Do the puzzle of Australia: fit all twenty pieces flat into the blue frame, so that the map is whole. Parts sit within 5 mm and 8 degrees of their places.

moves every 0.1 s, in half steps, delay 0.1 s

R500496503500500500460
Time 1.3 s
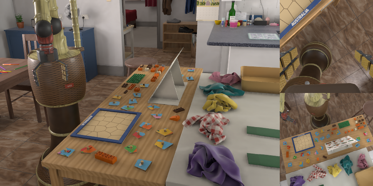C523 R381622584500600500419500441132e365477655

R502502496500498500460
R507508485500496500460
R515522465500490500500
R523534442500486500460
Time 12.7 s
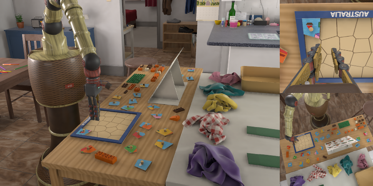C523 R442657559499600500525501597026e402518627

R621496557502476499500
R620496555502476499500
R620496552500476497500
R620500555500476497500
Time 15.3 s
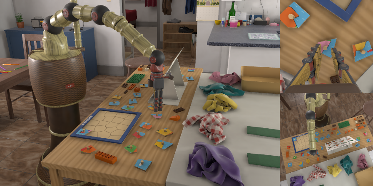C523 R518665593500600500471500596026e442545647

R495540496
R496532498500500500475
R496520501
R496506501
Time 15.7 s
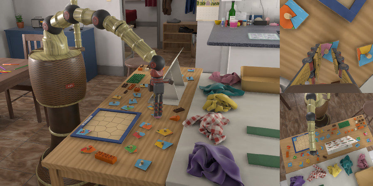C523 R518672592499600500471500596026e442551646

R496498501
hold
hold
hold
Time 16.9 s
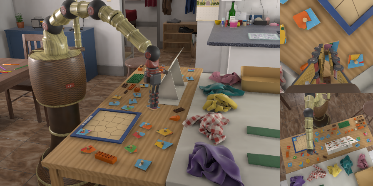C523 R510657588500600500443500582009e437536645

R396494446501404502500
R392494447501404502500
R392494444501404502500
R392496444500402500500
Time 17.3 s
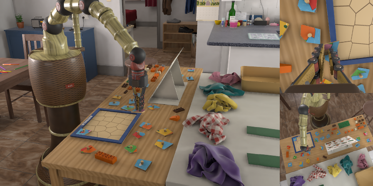C523 R491657577500600500405500530009e427529638

R392496444498402501500
R392496444498404501500
R394496443500404503500
R393502446501404502500
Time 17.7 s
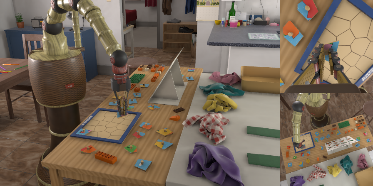C523 R469657565501600500407500463009e416524632

R394512447501402502500
R399518446500404500500
R413524453498410501500
R430526463498418501500
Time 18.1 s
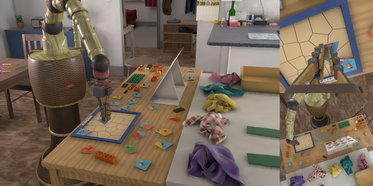C523 R448659554500600501451501413009e405524624

R452522477498438501500
R469514487500460500500
R487504495498482501500
R494500499
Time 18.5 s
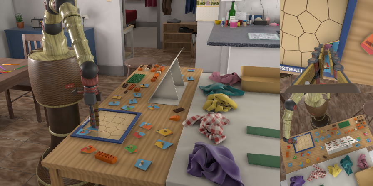C523 R437664548500600500494500400009e400527620

hold
R500496503500500500500
hold
R498498501
R496512501500502500500
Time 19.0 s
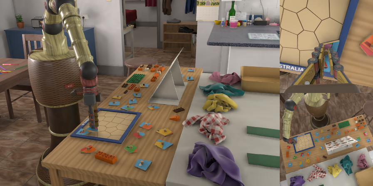C523 R437665548499600500496500400009e400528620

R493524500499506498500
R494530502
R496522501
R496512501500500500500
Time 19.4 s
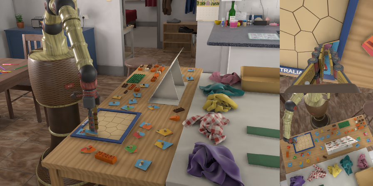C523 R436669547500600500494500400009e400531619

R494504499
R496502501
R498502501
R500500503
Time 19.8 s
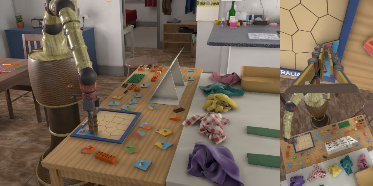C523 R435672547500600500494500400009e400532618

hold
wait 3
R502498503
hold
hold
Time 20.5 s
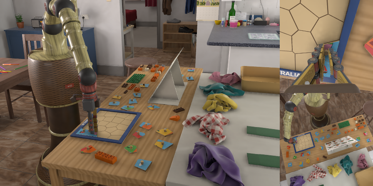C523 R435672547500600500493500400009e400533618

hold
R498498501500500500516
hold
hold
hold
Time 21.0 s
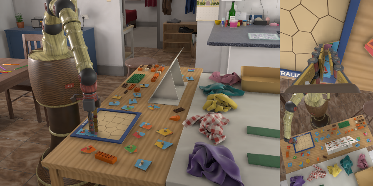C523 R436672547500600500494500400011e400533618

hold
hold
hold
hold
R500474503
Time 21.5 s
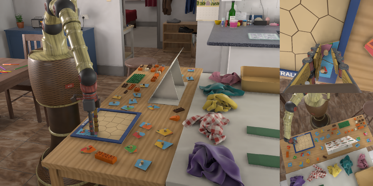C523 R436672547500600500494500400025e400533618

R501450504
R504424512
R507422527
R518438546
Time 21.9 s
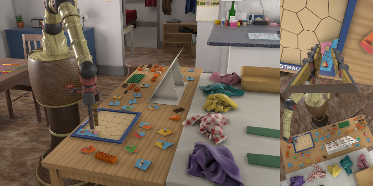C523 R436662549500600499494499400025e399526620

R528466568501502502500
R540488594
R548494610500502500500
R550496624502502499500
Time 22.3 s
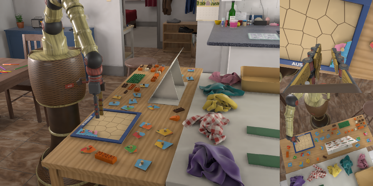C523 R443656564499600499493499400025e402516628

R553496627502504499500
R553496627
R553498627
R551496625502502499500
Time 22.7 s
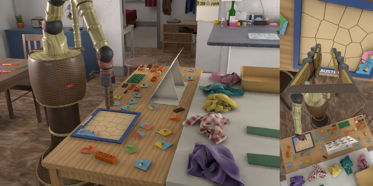C523 R454656589500600499491499400025e408508641

R551498628
R553496627502502499500
R551498628503502500500
R551496625
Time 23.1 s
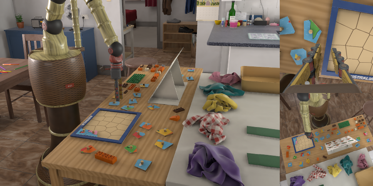C523 R465656615500600499489499401025e415503655

R551498625502504499500
R553498627
R553500627
R550508624503502498500
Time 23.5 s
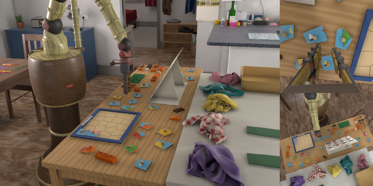C523 R476656641499600498487498401025e422501669

R548518618
R543526602503504500500
R536528582
R525522556
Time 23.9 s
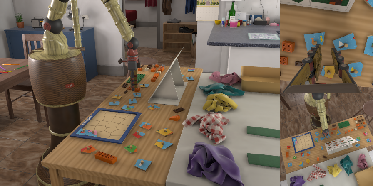C523 R485661664499600499485499401025e430503682

R513514535
R504504517
hold
hold
